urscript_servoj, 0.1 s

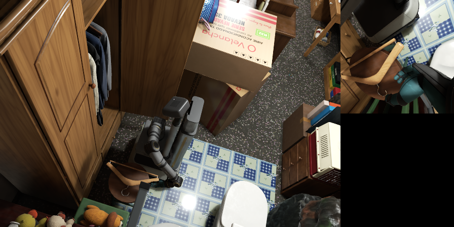R joints -87 67 56 88 -85 99 -29, -36 400 557, 96 24 -14, -14 -4 -99, 40, tips 13 13 105, 18 66 105, 3 66 105. Torso joints 224. Camera -18 1048 2543, 1 -55 -84, -95 -26 16
servoj([-1.5127, 1.1686, 0.9774, 1.5426, -1.4885, 1.7201, -0.5083])
rq_move(128)
set_thumb([0.013, 0.013, 0.105])
set_index([0.018, 0.066, 0.105])
set_middle([0.003, 0.066, 0.105])
set_torso([0.224])

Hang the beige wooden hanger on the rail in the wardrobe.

servoj([-1.5098, 1.1661, 0.9797, 1.5486, -1.4877, 1.7209, -0.5060])
set_index([0.018, 0.066, 0.106])
set_torso([0.198])
